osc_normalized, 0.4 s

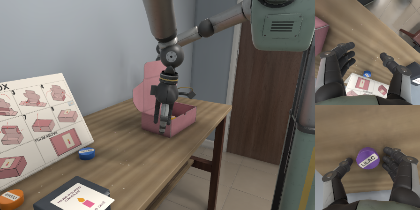R 623 -403 21, 4 -2 -100, 27 96 0, 74, tips 0 -47 145, 23 46 147, 0 45 147, -23 46 147. L 376 236 124, 10 3 -99, -34 94 0, 62, tips 0 41 145, 23 -39 147, 0 -39 146, -23 -38 146. Base. Camera 137 918 423, 34 -89 -30, -93 -36 2

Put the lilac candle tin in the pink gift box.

[0.000, 0.000, 0.000, 0.000, 0.000, 0.000, -0.02, 0.000, 0.035, 0.000, 0.000, -0.033, 0.000, 0.000, -0.029, 0.000, 0.000, -0.028, 0.000, 0.000, 0.000, 0.000, 0.000, 0.000, 0.000, 0.02, 0.000, 0.000, 0.000, 0.000, 0.000, 0.000, 0.000, 0.000, 0.000, 0.000, 0.000, 0.000, 0.000, 0.000, 0.000]
